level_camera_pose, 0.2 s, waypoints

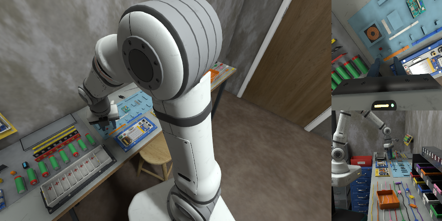R -254 510 376, -9 99 10, 95 6 32, 36. Camera 557, 0 73 68, 100 0 0
R436628344491599510595506532036

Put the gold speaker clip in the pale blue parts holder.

R440628341492599508599507516036
